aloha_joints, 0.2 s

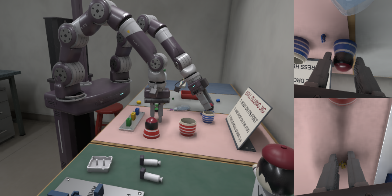R joints -12 15 31 90 0 43 -106, 445 -110 12, 1 0 -100, -88 -47 0, 20. L joints -14 22 33 79 -37 13 47, 609 83 40, 60 -1 -80, 1 100 -1, 43. Torso joints 550. Base. Camera 749 -762 324, -45 84 -30, 88 48 1
[-0.244, 0.387, 0.568, 1.381, -0.645, 0.223, 0.824, 0.46, -0.202, 0.264, 0.550, 1.572, -0.001, 0.751, -1.856, 0.21, 0.550, 0.000, 0.000, 0.000]

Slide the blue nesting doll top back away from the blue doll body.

[-0.242, 0.387, 0.565, 1.384, -0.640, 0.223, 0.818, 0.43, -0.200, 0.264, 0.555, 1.574, 0.004, 0.732, -1.861, 0.18, 0.550, 0.000, 0.000, 0.000]
